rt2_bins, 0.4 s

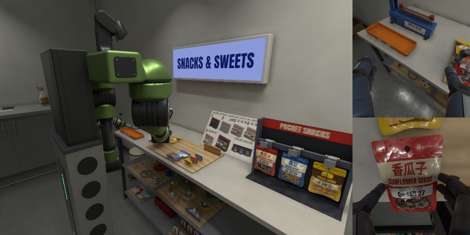R 510 333 63, -5 -1 -100, 7 -100 1, 98, tips 0 -58 146, 12 57 146, -12 57 147. L 340 500 160, 71 41 -58, 50 -87 0, 126, tips 0 75 145, 12 -74 147, -12 -74 147. Base. Camera -251 -698 591, 66 71 -26, 73 -68 -1

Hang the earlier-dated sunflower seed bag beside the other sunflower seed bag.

0 129 76 148 129 108 126 89 128 129 128 128 128 128 128 128 128 128 128 128 128 128 128 0 128 128 128 128 128 128 128 128 128 128 128 128
